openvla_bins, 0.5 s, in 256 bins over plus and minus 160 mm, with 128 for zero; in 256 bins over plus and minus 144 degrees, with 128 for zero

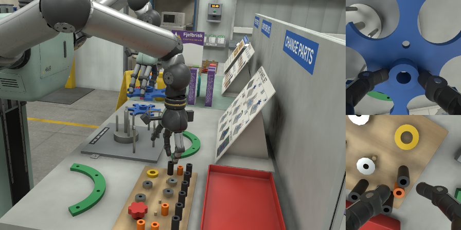R -3 115 929, -6 94 34, -38 -33 86, 30, tips 0 -25 145, 23 102 129, 0 23 147, -23 102 129. L -91 -106 1172, -5 94 35, 44 -29 85, 31, tips 0 25 144, 23 -78 145, 0 -23 146, -23 -79 145. Base. Camera 495, 6 -94 -34

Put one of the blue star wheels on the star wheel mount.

127 128 128 128 128 128 61 128 128 128 128 128 128 128 128 128 128 128 128 82 128 76 129 117 124 32 128 128 128 128 128 128 128 128 128 128 128 128 128 128 128
